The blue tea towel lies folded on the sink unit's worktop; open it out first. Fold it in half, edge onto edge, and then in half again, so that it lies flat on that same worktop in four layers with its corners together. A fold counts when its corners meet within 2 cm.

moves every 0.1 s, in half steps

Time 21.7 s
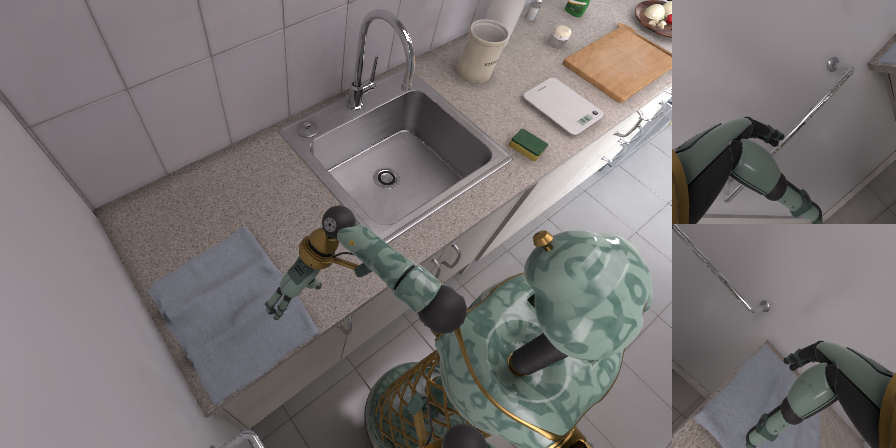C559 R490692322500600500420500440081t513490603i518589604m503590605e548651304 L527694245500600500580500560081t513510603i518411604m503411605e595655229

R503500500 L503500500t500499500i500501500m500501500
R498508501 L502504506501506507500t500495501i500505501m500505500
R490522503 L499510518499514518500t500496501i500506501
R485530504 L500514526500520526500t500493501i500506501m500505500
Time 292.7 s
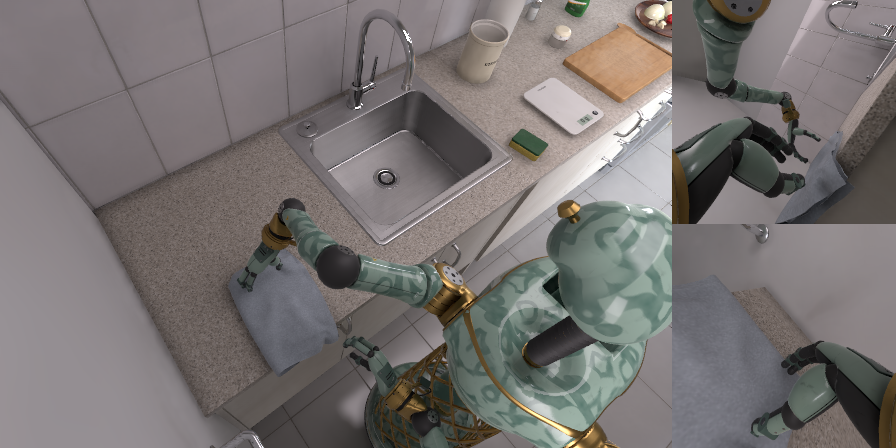C559 R468727348500600500422500437070t513498604i518581605m504581606e509660324 L520728308431553548529582451026t512480605i518442605m503442605e573712224

hold
R504498499
R506506498
R506526498
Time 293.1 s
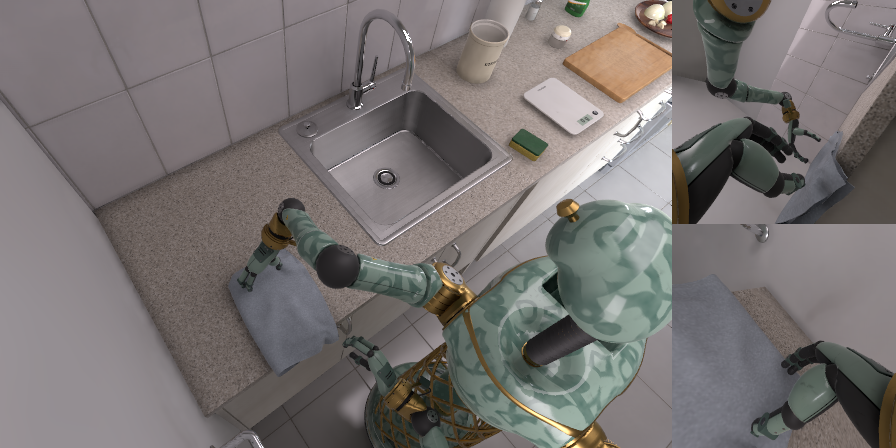C559 R469728348500600500422500437070t513498604i518581605m504581606e509660324 L520728308431553548529582451026t512480605i518442605m503442605e573712223

R505538496
R506534498
R504522499
hold
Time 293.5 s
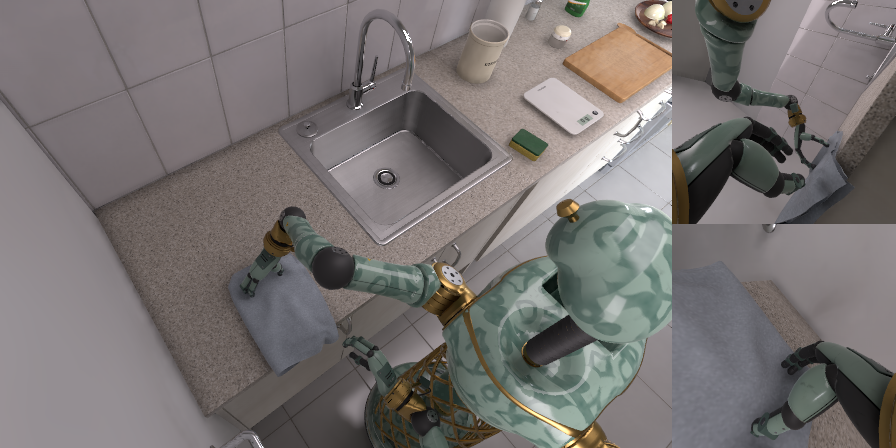C559 R469735348500600500422500437070t513498604i518581605m504581606e508663325 L519728308431553548529582451026t512480605i518442605m503442605e573712224

R504500499
hold
hold
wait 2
R503498500
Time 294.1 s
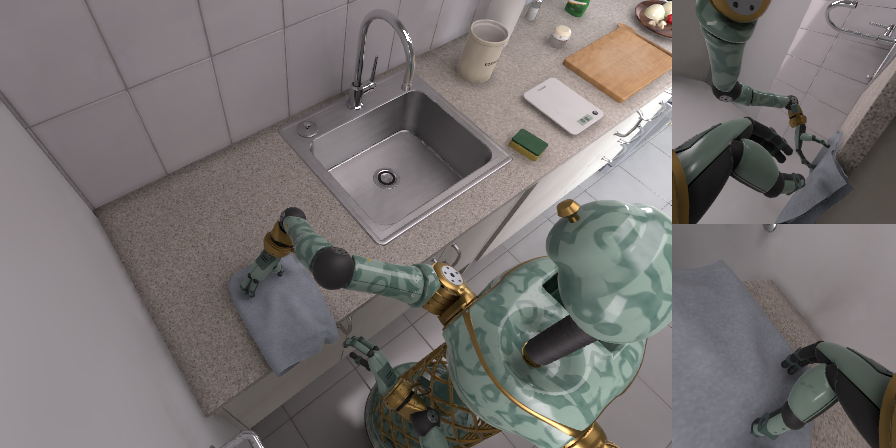C559 R469735348500600500422500437070t513498604i518581605m504581606e508663325 L519728308431553548529582451026t512480605i518442605m503442605e573712224

hold
R502498499
hold
R503500500
hold
R504500499
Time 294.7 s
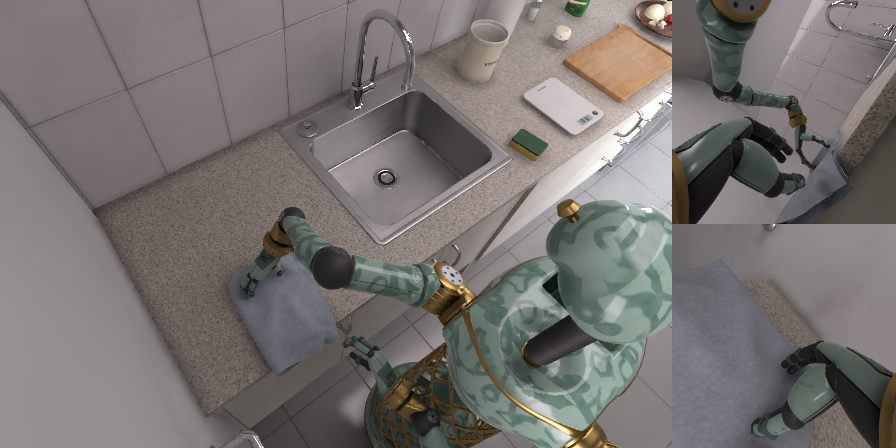C559 R469735348500600500422500437070t513498604i518581605m504581606e508663325 L520728308431553548529582451026t512480605i518442605m503442605e573712224

R504502499
hold
R503504500
R500504503
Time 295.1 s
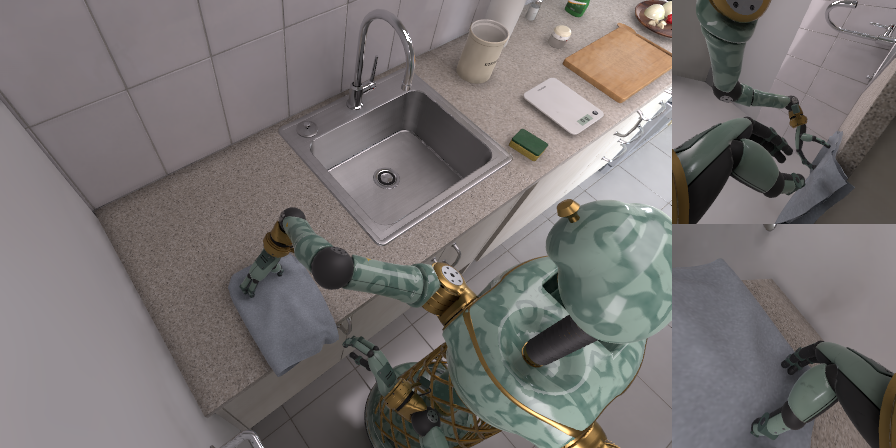C559 R469736348500600500422500437070t513498604i518581605m504581606e507664325 L520728308431553548529582451026t512480605i518442605m503442605e573712224

R496504508
R493504513
R488504520
R484504525m499499500
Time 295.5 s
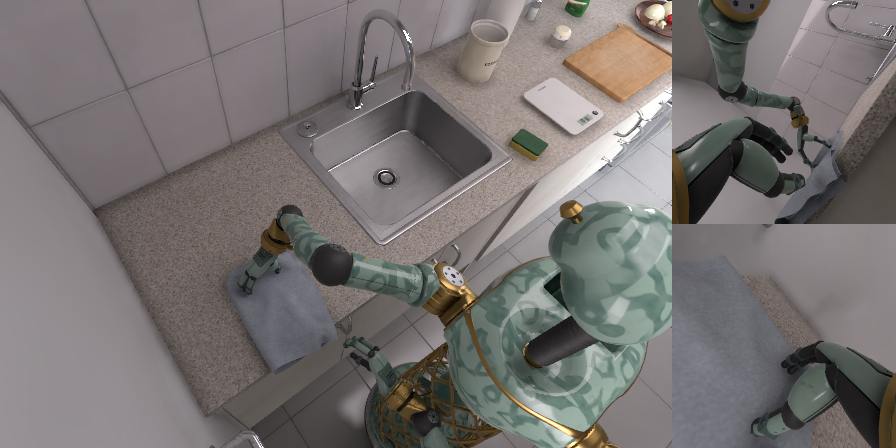C559 R467736351500600500422500437070t513498604i518581605m504581605e507666328 L520728308430553548529582451026t512480605i518442605m503442605e573712224

R482504529
R482504529
R482504529
R484504528
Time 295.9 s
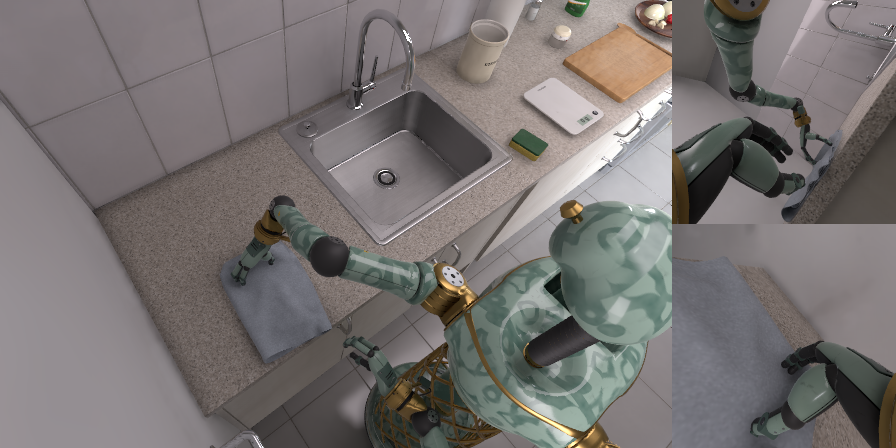C559 R462736357500600500423499437070t513498604i518581605m504581605e506670334 L520728308431553548529582451026t512480605i518442605m503442605e573712224

R484504525
R486504521t499500501
R489504519
R496504511
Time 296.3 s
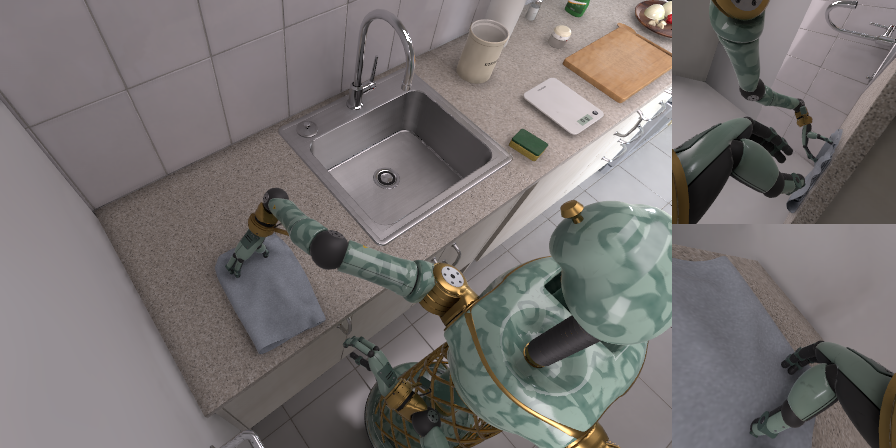C559 R458736361500600500422500437070t513498605i518581605m504581605e506673340 L520728308431553548529582451026t512480605i518442605m503442605e573712224

R501504504m499500500
Rt499501500i500498500m499499500
Rt500506501i500495501m500497501
R503498500t500510501i500493501m500496500
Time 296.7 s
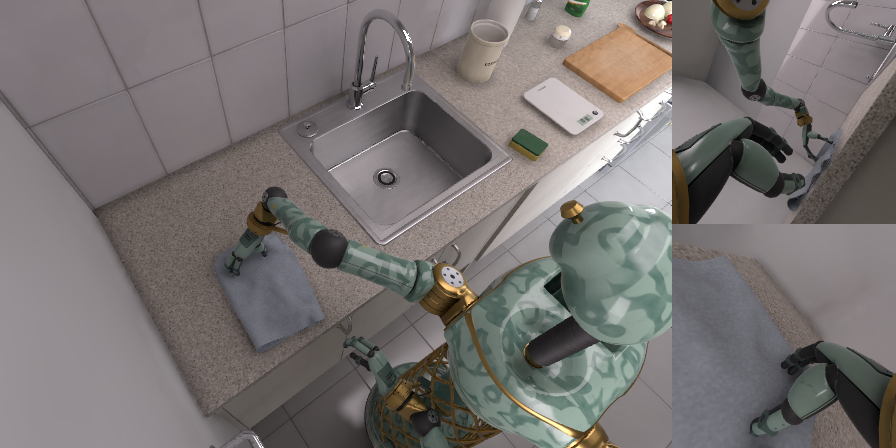C559 R458736362500600500422500437068t513499605i518578606m503580605e506674340 L520728308431553548529582451026t512480605i518442605m503442605e573712224

R503488500t500510501i500493501
R504476499t500508500m500497500
R506458498t500503500m500498500 L506498498
R508444497t499491498i500508499m500504500
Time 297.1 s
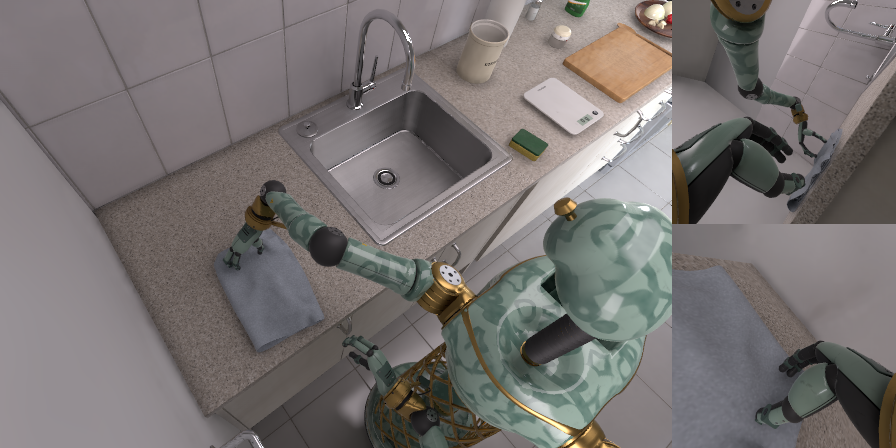C559 R458730362500600500422500437054t513508606i518573606m504576605e506670339 L519728308431554548529582451026t512480605i518442605m503442605e573712223

R508460497i500508499
R506486498
hold
R503500500t500499500
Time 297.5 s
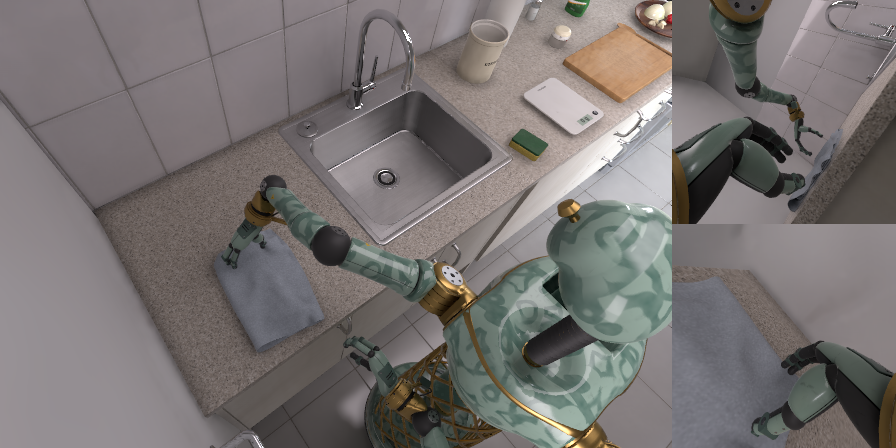C559 R458726362500600500422500437069t512498604i518580605m503580605e507668338 L520728308431553548529582451026t512480605i518442605m503442605e573712223

R489500509505500504500
R467502523514500512500
R460506526515500513500
R467512523511500511500
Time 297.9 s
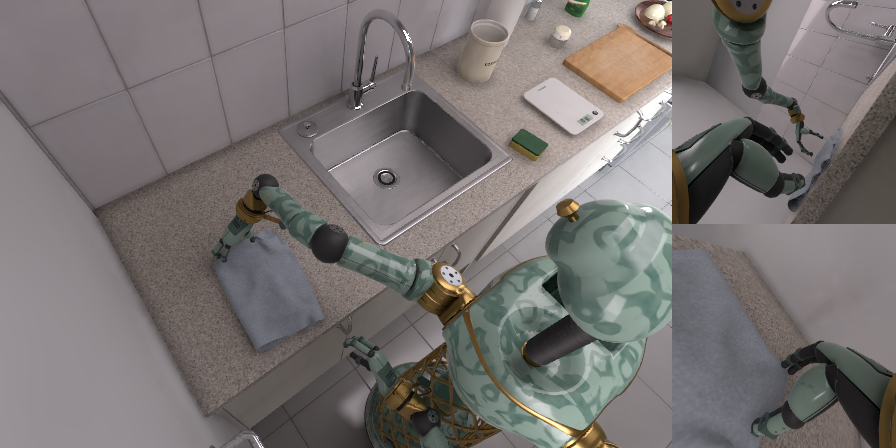C559 R450727367493599509422500437070t512498604i518580605m503580605e507672341 L520728308431553548529582451026t512480605i518442605m503442605e573712223

R481522515
R494532505502502503500
R504532499
R508524497501500502500
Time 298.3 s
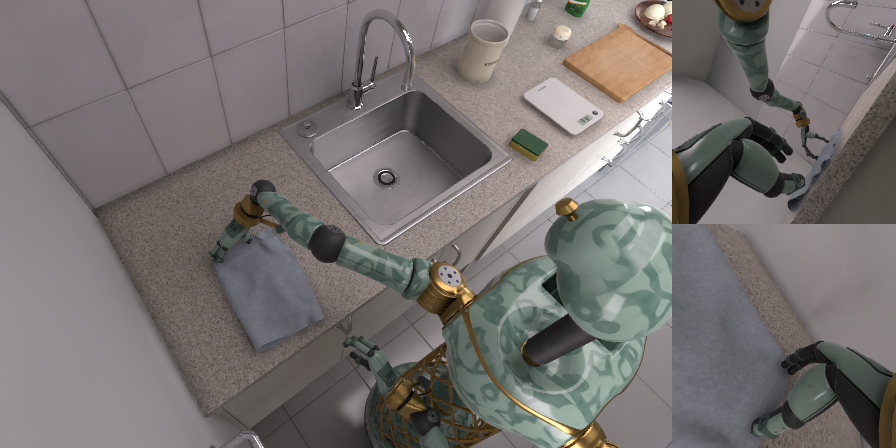C559 R448733369492599510422500437070t512498604i518580605m503580605e506677344 L520728308431553548529582451026t512480605i518442605m503442605e573712223

R506514498
hold
R506500498
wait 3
R508498497
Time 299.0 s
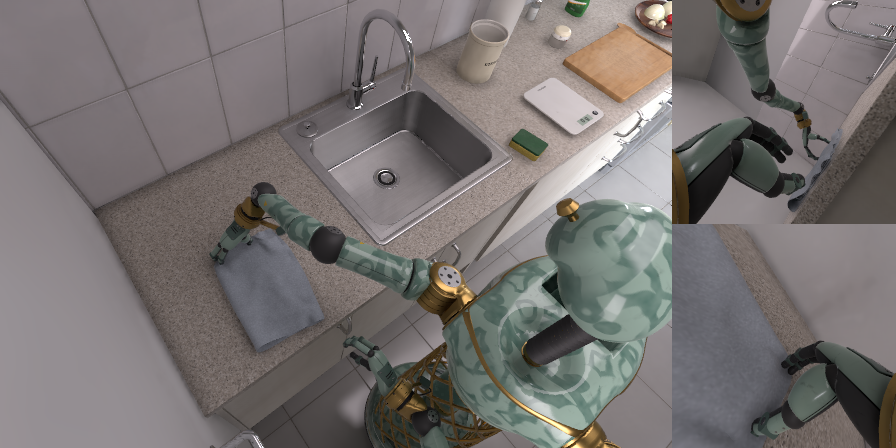C559 R448735369491599511422500437069t512498604i518580605m503580605e506678344 L520728308431553548529582451026t512480605i518442605m503442605e573712223

R509498495
hold
hold
hold
R506500498
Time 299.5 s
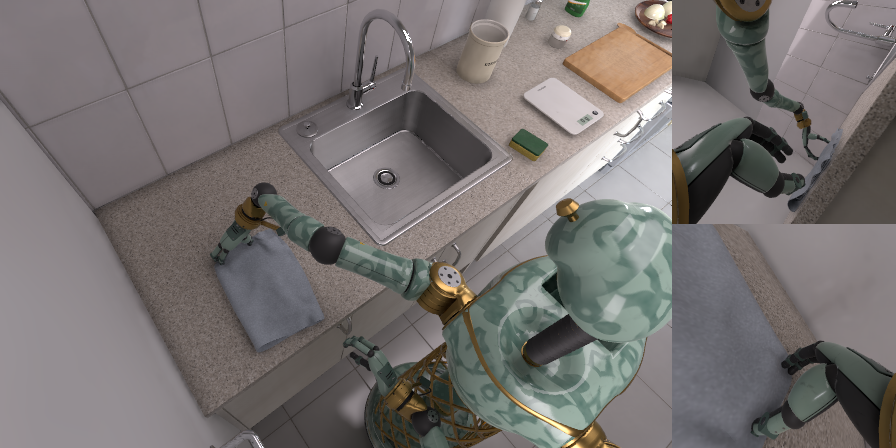C559 R448735369491599511422500437069t512498604i518580605m503580605e506678344 L520728308431553548529582451026t512480605i518442605m503442605e573712223

R506504498
R506506498
R506504498
R506506498
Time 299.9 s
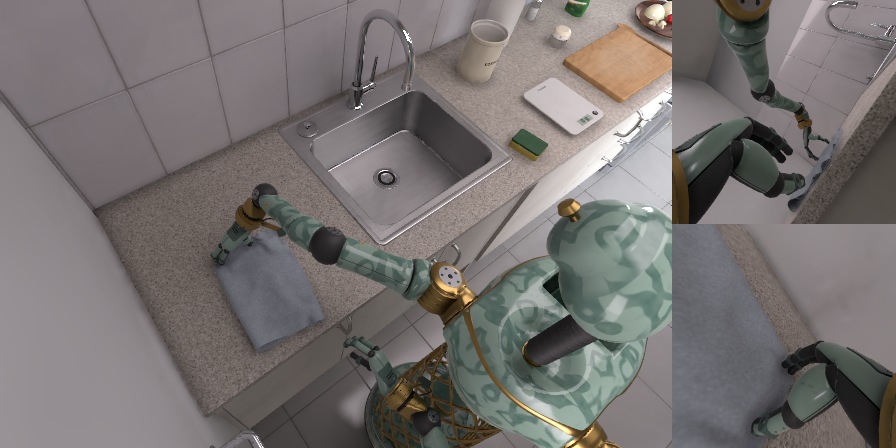C559 R449736368491599511422500437070t512498604i517581605m503580605e506678344 L520728308431553548529582451026t512480605i518442605m503442605e573712223

hold
L502500499
hold
Rt501499500
Ri502499500
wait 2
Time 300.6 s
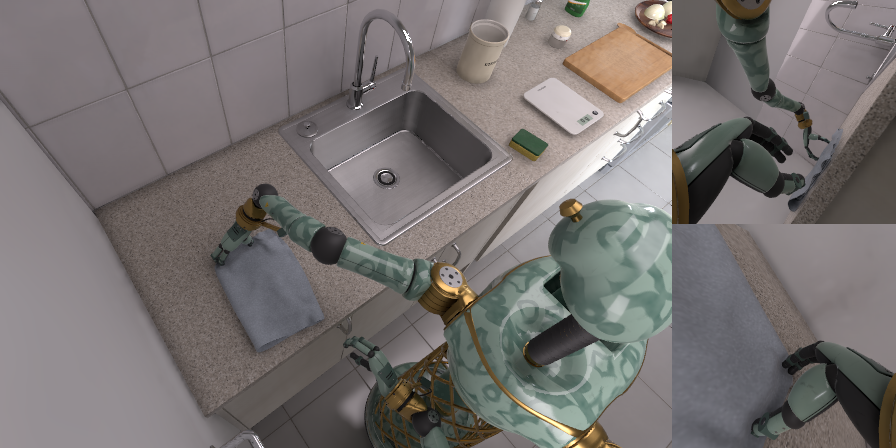C559 R449736368491599511422499437070t512498604i517581605m503580605e506679344 L520728308431553548529582451026t512480605i518442605m503442605e573712223

R504486499
R506472498
R509454493
R514444489i499500500
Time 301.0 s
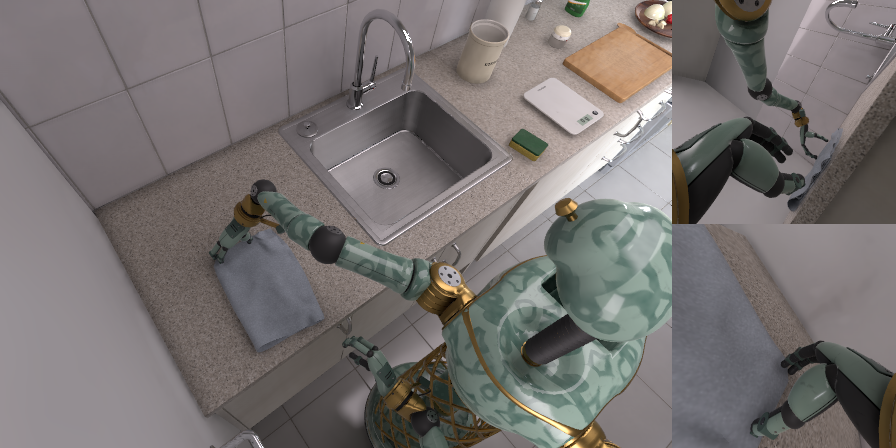C559 R448731368491599511422500437070t513498604i519580605m503580605e506675342 L519728308431554548529582451026t512480605i518442605m503442605e573712223

R513460490
hold
hold
hold
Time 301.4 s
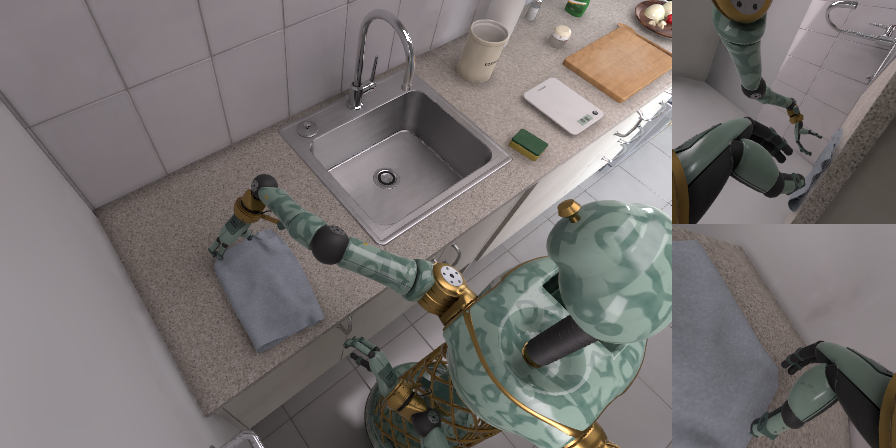C559 R449726367491599511422500437070t513498604i518580605m503580605e506672341 L520728308431553548529582451026t512480605i518442605m503442605e573712223

R504500499
hold
R517494492498496507500
R537486479492492519500
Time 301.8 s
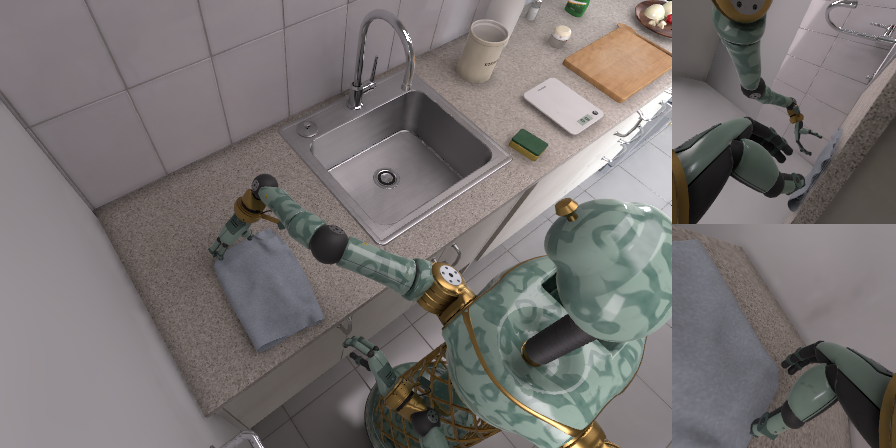C559 R450726367489599510423498436070t513497604i518580605m503580605e507670340 L520728308431553548529582451026t512480605i518442605m503442605e574712223

R551480471491490527500
R554480468491488530500
R552482469491488530500
R549484472489488529500
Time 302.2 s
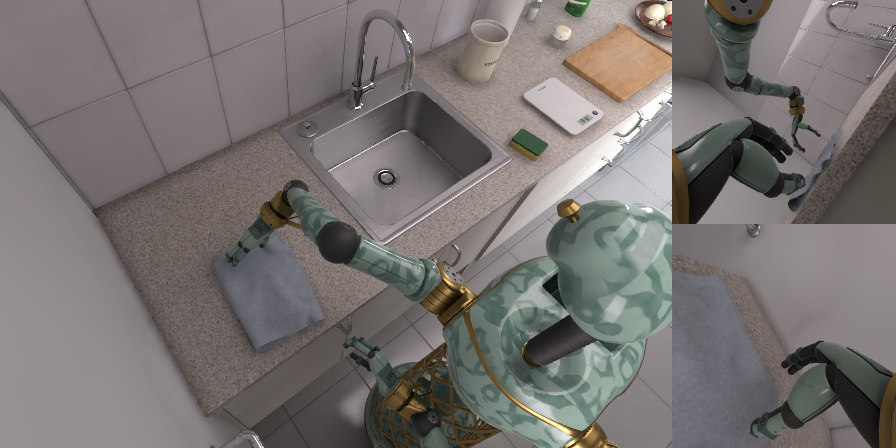C559 R460721360467594501431477431070t513497604i518580605m503580605e510659336 L520728308431553548529582451026t512480605i518442605m503442605e573712223

R549486472489488529500
R551488471488488530500
R551492471488488530500
R549498469491488530500
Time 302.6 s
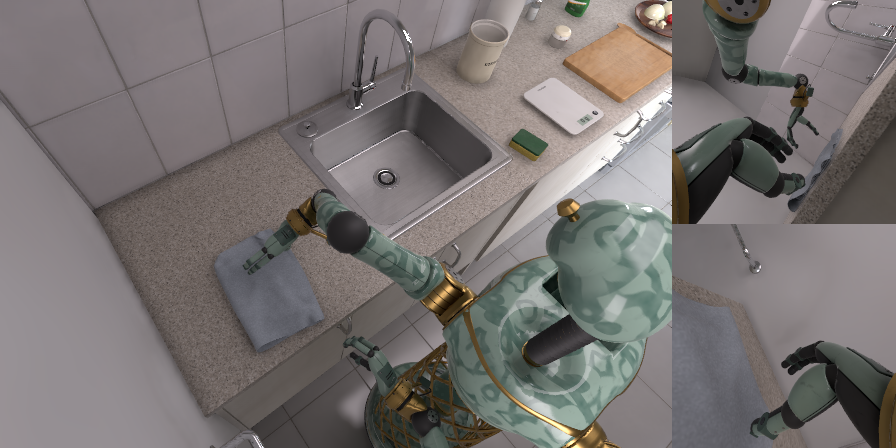C559 R469719354447584490445457429070t513497604i518580605m503580605e514655339 L520728308431553548529582451026t512480605i518442605m503442605e573712223

R549506469491486530500
R549510472489486529500e506516546
R549512472488488530500e511518557
R549512472488488530500e515524562
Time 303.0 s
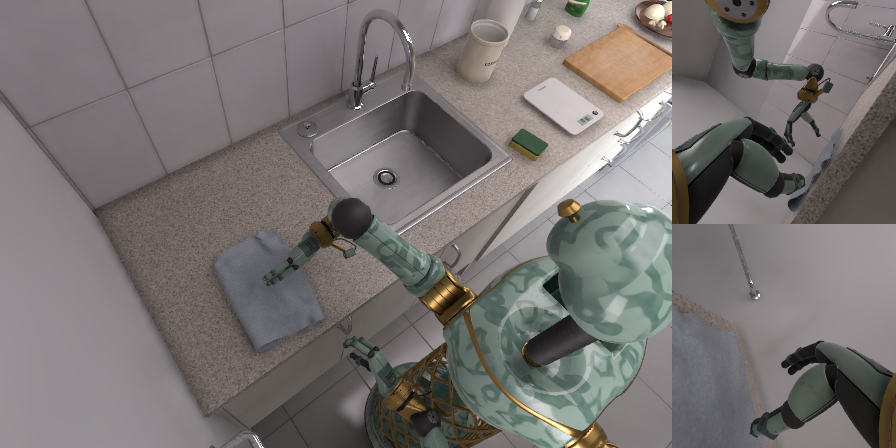C559 R479720347430568479463440429070t513497604i518580605m503580605e516657348 L520728308431553548529582451026t512480605i518442605m503442605e573712223

R549512472489486529500e515530562
R548512470491486530500e513538556
R537510476493490523500
R519504488496496511500
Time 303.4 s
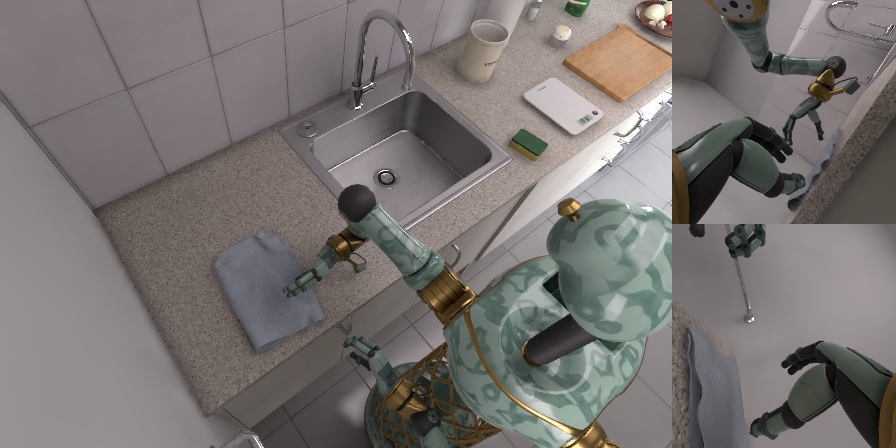C559 R488722341420551469482429431070t513497604i518580605m503580605e518664359 L520728308431553548529582451026t512480605i518442605m503442605e573712223

hold
R504500499
hold
L489500493500502500500
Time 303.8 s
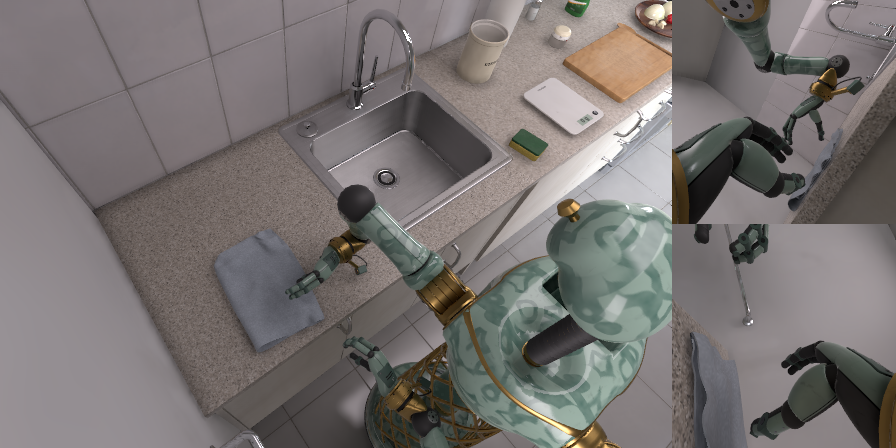C559 R488722340419550468483429432070t513497604i518580605m503580605e518665359 L520728308431553548529582451026t512480605i518442605m503442605e573712223

L464504480500506500500
L448506469500508500500
L447508468500508500500
L449510467499506498500e499508511
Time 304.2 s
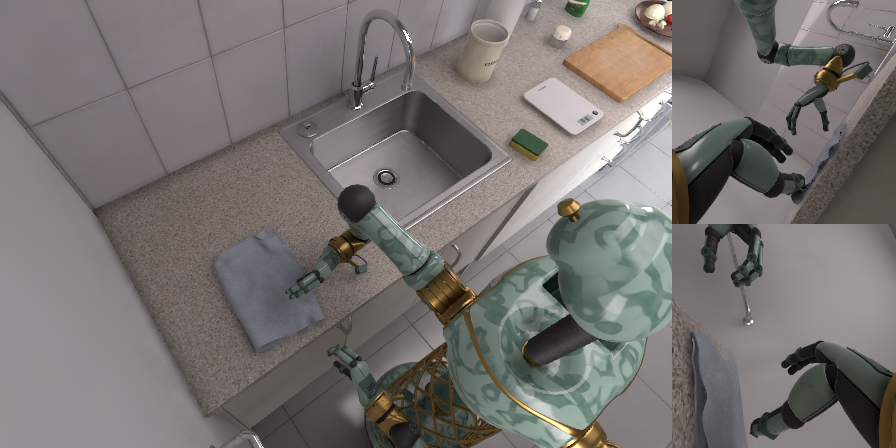C559 R488722340419550468483429432070t513497604i518580605m503580605e518665359 L509729302433553552526582449026t512480605i518442605m503442605e575715223

L447512465499504498500
L446510466500506500500
L443508466498508501500
L443506466499508498500
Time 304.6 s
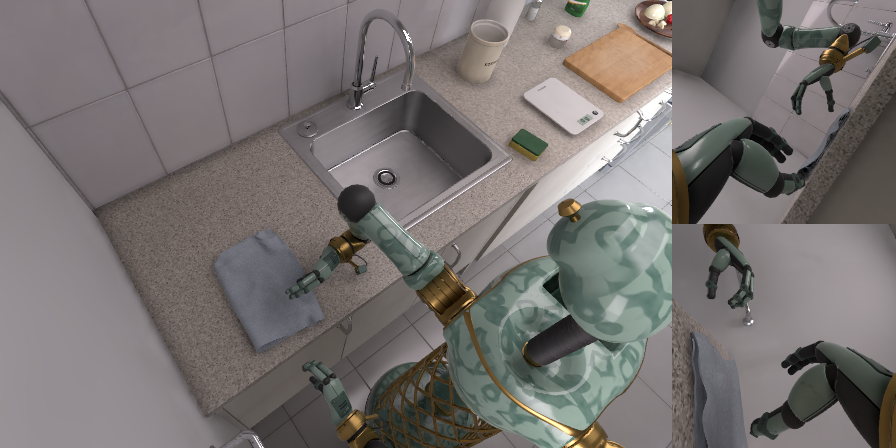C559 R488722340419550468483429432070t513497604i518580605m503580605e518665360 L497732295436554554524581447026t512480605i518442605m503442605e567704227

L450506468499508498500
L458506472500506500500
L464502477500504500500
L483498488
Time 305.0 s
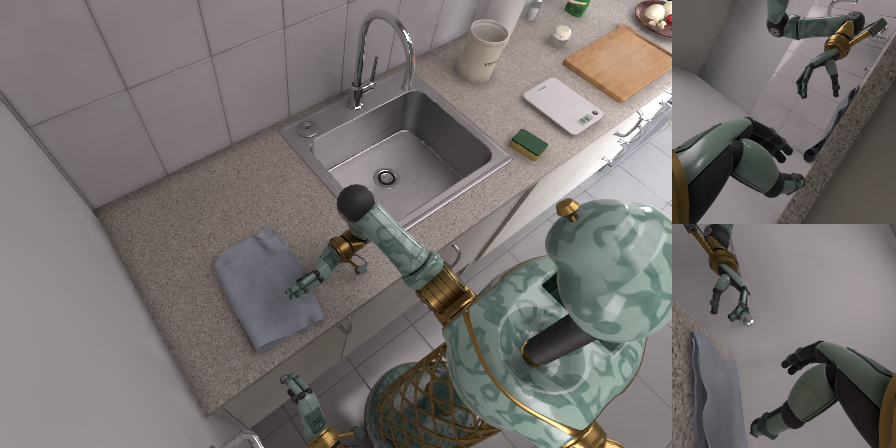C559 R488722340419550468483429432070t513497604i518580605m503580605e518665360 L486734289440555558521581445026t512480605i518442605m503442605e562703240

L499496496
hold
hold
hold
